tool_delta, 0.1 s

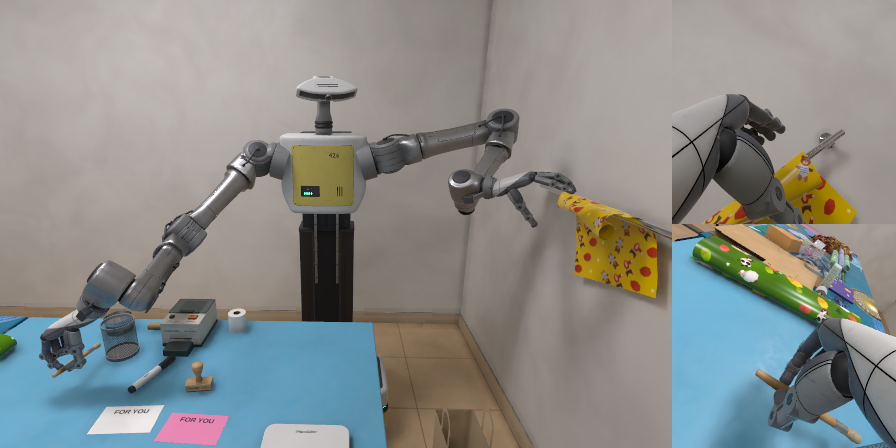R -616 566 749, -1 99 -14, -100 0 3, 0, tips 18 40 122, 19 62 123, 7 48 68, -11 47 60. L 552 240 962, 69 58 -43, -49 82 31, 104, tips 9 10 133, 25 -112 135, 7 -113 135, -11 -113 131. Camera 635, 0 28 96, 100 0 0

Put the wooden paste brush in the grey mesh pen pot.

R507500453500514500500t500507498i501493497m500500500r500500500 L500500500t500499500i500500501m500500500r500501500
